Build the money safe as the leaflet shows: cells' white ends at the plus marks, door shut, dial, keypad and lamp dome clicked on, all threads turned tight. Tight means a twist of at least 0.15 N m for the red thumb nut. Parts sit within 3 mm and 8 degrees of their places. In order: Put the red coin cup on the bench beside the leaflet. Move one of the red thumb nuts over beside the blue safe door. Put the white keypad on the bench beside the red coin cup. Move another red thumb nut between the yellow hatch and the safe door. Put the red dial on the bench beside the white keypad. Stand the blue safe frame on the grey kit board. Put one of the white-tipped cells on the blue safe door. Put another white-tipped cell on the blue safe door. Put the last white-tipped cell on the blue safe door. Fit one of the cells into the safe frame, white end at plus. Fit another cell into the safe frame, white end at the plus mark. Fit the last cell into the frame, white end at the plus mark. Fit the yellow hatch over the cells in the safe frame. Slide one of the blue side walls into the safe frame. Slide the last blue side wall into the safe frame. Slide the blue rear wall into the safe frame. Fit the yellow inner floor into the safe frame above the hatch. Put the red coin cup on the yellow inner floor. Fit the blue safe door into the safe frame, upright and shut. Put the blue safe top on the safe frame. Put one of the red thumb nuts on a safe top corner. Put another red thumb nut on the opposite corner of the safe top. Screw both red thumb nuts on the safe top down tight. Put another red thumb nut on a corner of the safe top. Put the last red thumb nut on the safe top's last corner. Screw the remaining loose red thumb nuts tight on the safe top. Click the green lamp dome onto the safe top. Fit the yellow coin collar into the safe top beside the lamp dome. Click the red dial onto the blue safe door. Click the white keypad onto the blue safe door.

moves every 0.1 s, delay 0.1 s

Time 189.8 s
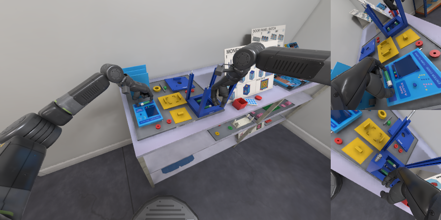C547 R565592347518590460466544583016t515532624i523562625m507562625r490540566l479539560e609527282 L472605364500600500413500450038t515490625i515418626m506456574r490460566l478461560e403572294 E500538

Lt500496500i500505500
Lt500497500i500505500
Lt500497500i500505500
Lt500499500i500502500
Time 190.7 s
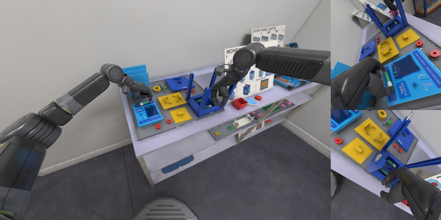C547 R565592347518590460466544583016t515532624i523562625m507562625r490540566l479539560e609527282 L472605364500600500413500450029t515485624i515424625m506456572r490460564l479461557e403572294 E500538

L500498499m500500497l500500498
L500495499m500500497r500500497l500500498
L500490499
L500483499m500500497r500499497l500499498e500489502
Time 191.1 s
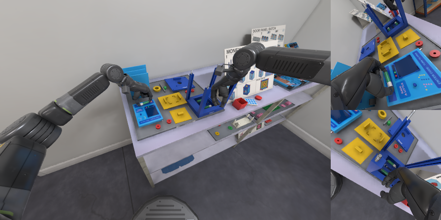C547 R565592347518590460466544583016t515532624i523562625m507562625r490540566l479539560e609527282 L472605364500600500413500450029t515485624i515425625m506456568r490460561l479460555e403572294 E500538

L500478499
L499481499m500500497r500499498l500499498
L499489499
L499495499m500499498r499499498l500499498
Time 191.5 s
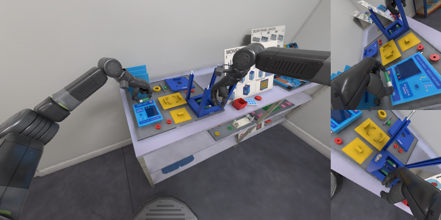C546 R565593347518590460466544583016t515532624i523562625m507562625r490540566l479539560e609527282 L472599364500600500413500450029t515485624i515425625m506456565r490459558l479459552e403568295 E500538

hold
L500498499
hold
hold
L522500492500502500500
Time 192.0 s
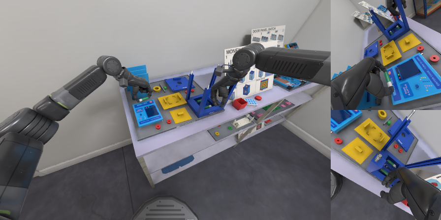C546 R565593347518590460466544583016t515532624i523562625m507562625r490540566l479539560e609527282 L472597364500600500413500450030t515485624i515425625m506455563r490458556l478458551e403567295 E500538

L545501486500504500500
L561502481500506501500
L561502481501506501500
L559502480501506500500e532499514
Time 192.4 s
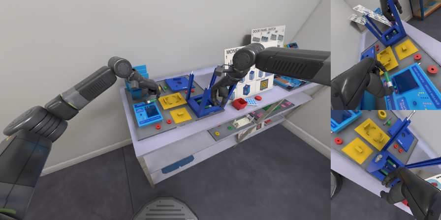C546 R565593347518590460466544583016t515532624i523562625m507562625r490540566l479539560e609527282 L485598360500600500411500454030t515485624i515425625m506455563r490458556l478458551e410568298 E500538

L559501480500506500500
L557501481500506500500
L556503482500506500500
L542510487500505500500
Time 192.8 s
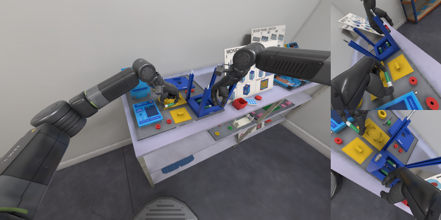C547 R565593347518590460466544583016t515532624i523562625m507562625r490540566l479539560e609527282 L509599353499600500408499462030t515485624i515425625m506455563r490458556l478458551e423568303 E500538

L526516491
L510516495
L502511498
L500505499
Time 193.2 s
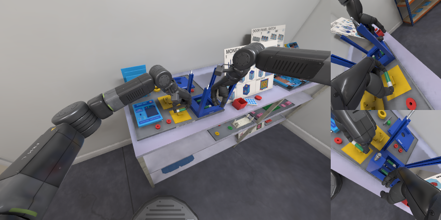C547 R565593347518590460466544583016t515532624i523562625m507562625r490540566l479539560e608527282 L521604349498600500406498466030t515485624i515425625m506455563r490458556l478458551e432570305 E500538

L499502499
hold
L499499499
hold
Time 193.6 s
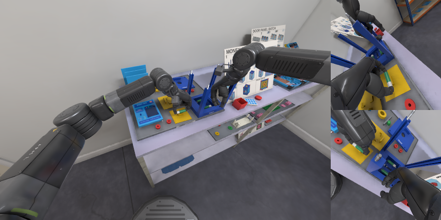C547 R565593347518590460466544583016t515532624i523562625m507562625r490540566l479539560e609527282 L521606349499600500406499466030t515485624i515425625m506455563r490458556l478458551e432571304 E500538

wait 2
L499500499
L499501500500500501500
L498501500
L498500500500500501500
L499500499
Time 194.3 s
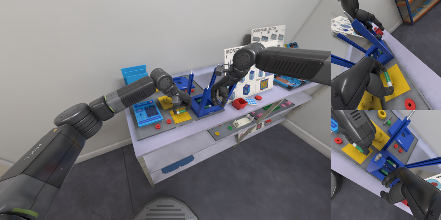C547 R565593347518590460466544583016t515532624i523562625m507562625r490540566l479539560e609527282 L521607349498600500406498466030t515485624i515425625m506455563r490458556l478458551e432571305 E500538

Lt501488498i501511498r500499500
Lt500496500i500504500
Lt500501500i500499500r500501500
Lt500501500i500499500r500501500
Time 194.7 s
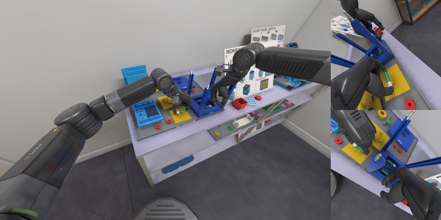C547 R565593347518590460466544583016t515532624i523562625m507562625r490540566l479539560e609527282 L521607349497600500406497466030t515485624i515425625m506455563r490458556l478458551e432571305 E500538

Lt500502500i500498500
Lt500502500i500498500
Lt500505500i500494500m500500502r500500501l500501501
Li500493500m500501506r500501504l500501503
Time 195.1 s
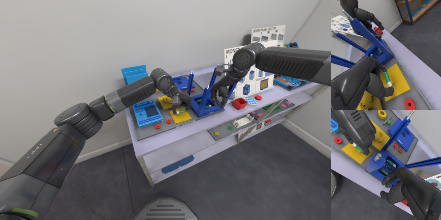C547 R565593347518590460466544583016t515532624i523562625m507562625r490540566l479539560e609527282 L521607349497600500406497466034t515488625i515422625m506455563r490459556l478458551e432571305 E500538

Lt500503500l500501503
Lm500500506r500501507l501501506
Lm500500506l500500504
Lt500499500r500500504l500500503
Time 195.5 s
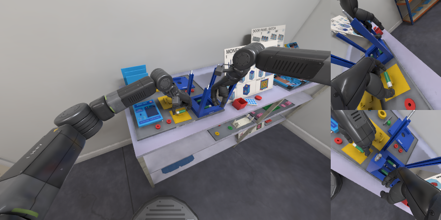C547 R565593347518590460466544583016t515532624i523562625m507562625r490540566l479539560e609527282 L521607349497600500406497466041t515492625i515416625m506456569r490460561l478460554e432571305 E500538

L499497499t500499500r500500502l500500502
L499489499r500500502
L499480499
L499474499
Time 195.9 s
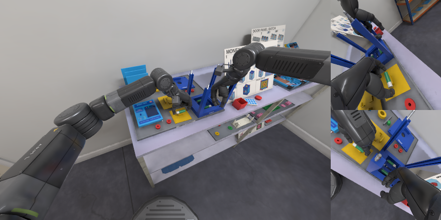C547 R565593347518590460466544583016t515532624i523562625m507562625r490540566l479539560e609527282 L521606349497600500406497466040t515491624i515415625m506456574r490460565l478460558e432571305 E500538

L499473498l501501501
L499479499
L499488499e502490502
hold
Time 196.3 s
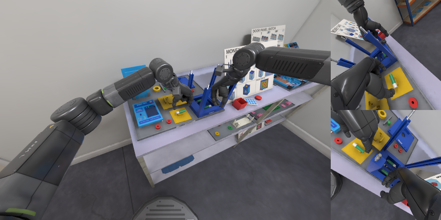C547 R565593347518590460466544583016t515532624i523562625m507562625r490540566l479539560e609527282 L521597349497600500406497466040t515491624i515415625m506456574r490460566l479461559e433566306 E500538

L499498499
L499499499
hold
hold
R492476500502501500500t500497500i500503500m500502500 L475488496502490499500
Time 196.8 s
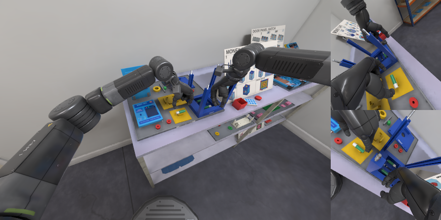C546 R565593347518590460466544583016t515532624i523562625m507562625r490540566l479539560e609527282 L521596349497600500406497466040t515491625i515415625m506456574r490460566l479461559e433565306 E500538

R484453502505501499500t500496500i500504500m500503500e491479497 L450478493504480499500
R478440502506501499500t500496500i500504500m500504500e487472496 L433471491505474498500
R476443501507501499500e485474498 L433471490505473497500
R473446503508502501500e485478499 L435471491504473497500
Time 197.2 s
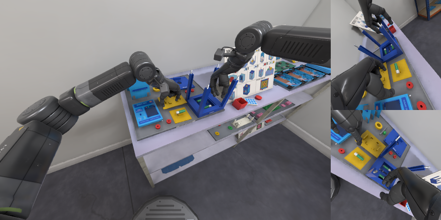C547 R559576348518592465468539586023t515528624i523566625m507566625r490540566l479539560e606520281 L503588347499600504418502443040t515491625i515415625m506456574r490460566l479461559e417563302 E500538

R467451504510502502500e483479500 L437472491504474498500
R456468503513501504500e483482501 L436471491504474498500
R449492501514501505500e486489503 L436472491505474498500
R451520499513501506500e491500507 L436472491505473498500
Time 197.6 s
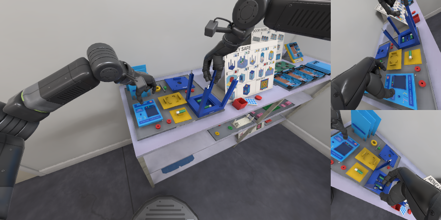C547 R545561350514597479468524592025t515527624i523567625m507567625r490540566l479539560e600511280 L478577344500599511443509418040t515491625i515415625m506456574r490460566l479461559e397558292 E500538

R457538498512500507500e494507510 L436471492504473498500
R467550497509499506500e496511511 L437471492504473498500
R474551496507499506500 L438472492504474499500
R478554496506500506500 L437471491505474499500
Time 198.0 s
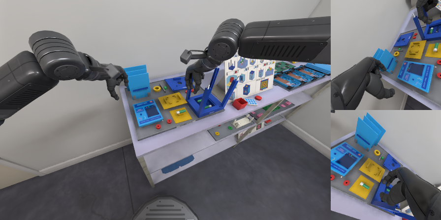C546 R529576350507600493467509594025t515527624i523567625m507567625r490540566l479539560e597512283 L453567342499599517476516404040t515491625i515415625m506456574r490460566l479461559e383554280 E500538

R480554496505500505500 L436471491504473498500
R485546496504499504500e493517514 L436471491504473498500
R491534497 L439472491504474498500
R496519498502500502500 L448476492504478499500
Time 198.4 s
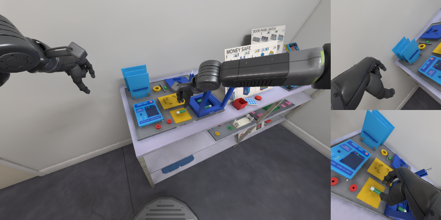C547 R522595350501600499466501594025t515527624i523567625m507567625r490540566l479539560e595519289 L428556339495597522512522403040t515491625i515415625m506456574r490460566l479461559e375551268 E500538

R499510499 L460481494503483499500
L476488497502489500500
L488493498501494500500
hold
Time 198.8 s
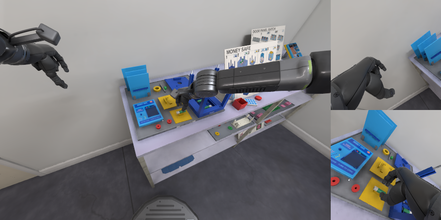C546 R521599350500600500466500594025t515527624i523567625m507567625r490540566l479539560e594522291 L413550337492597524532526409040t515491625i515415625m506456574r490460566l479461559e371549262 E500538

hold
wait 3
L503499499
hold
hold
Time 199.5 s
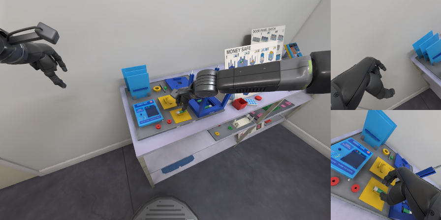C546 R521599350500600500466500594025t515527624i523567625m507567625r490540566l479539560e594522291 L413550337491597524533526409040t515491625i515415625m506456574r490460566l479461559e371549262 E500538

hold
R502510499
R502520499
R502524499
R501517500500500500500
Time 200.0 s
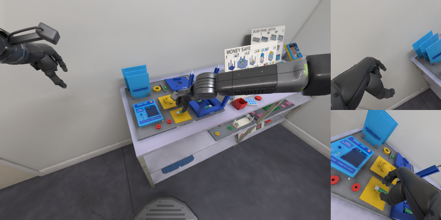C546 R521603350500600500466500594025t515527624i523567625m507567625r490540566l479539560e595524292 L414550337491597524533526409040t515491625i515415625m506456574r490460566l479461559e371549262 E500538

R501509500
hold
R501499499
hold
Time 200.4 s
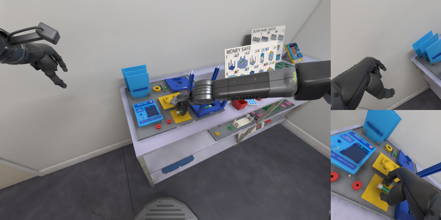C546 R521608350500600500466500594025t515527624i523567625m507567625r490540566l479539560e594527293 L414550337491597524533526409040t515491625i515415625m506456574r490460566l479461559e371549262 E500538

Rt500504500i500495500m500496500
hold
Rt500504500i500495500m500496500
Rt500504500i500495500m500496500
Ri500495500m500496500
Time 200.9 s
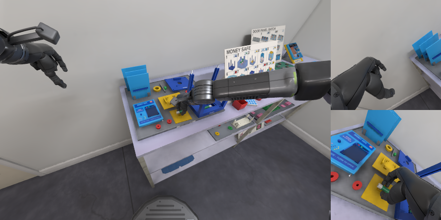C546 R521608350500600500466500594017t515531624i523562625m507563625r490540566l479539560e594527293 L414550337491597524533526409040t515491625i515415625m506456574r490460566l479461559e371549262 E500538

Rt500503500i500495500m500496500
Rt500499500i500500499m500495500
Rt501502499i500498499m500500499
Rt501507498i500497499m499499499r500500499l500500499
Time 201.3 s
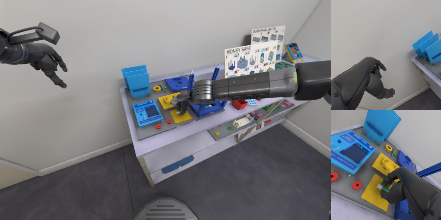C546 R521608350500600500466500594012t515532624i524558626m507559625r490540566l479539560e594527293 L414550337491597524533526409040t515491625i515415625m506456574r490460566l479461559e371549262 E500538

Rt501511497i499495499m499498499r500500497l500500497
Rm500497499l501500497
Rt501508498i499495498m500496498r500500497
R501497499i499494498r500500497l501501497
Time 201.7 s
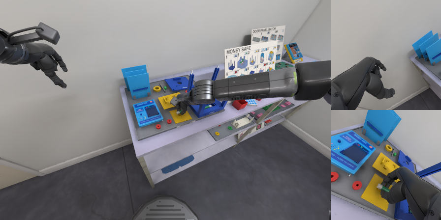C546 R521608350500600500466500594010t515533624i523558626m506559625r490540563l479539557e594527293 L414550337491597524533526409040t515491625i515415625m506456574r490460566l479461559e371549262 E500538

R501494499
R501490499r500500497l500500498
R501487499m500497499r500501497l500500498e497489497
R501488499e498490497
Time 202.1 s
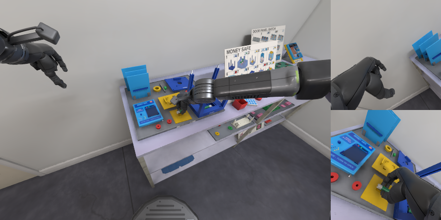C546 R521606350500600500466500594010t515533624i524557625m506559625r490540560l479540554e594526293 L414550337491597524533526409040t515491625i515415625m506456574r490460566l479461559e371549262 E500538

R500491499e500495498
R500495499r499501498l500501498
hold
hold
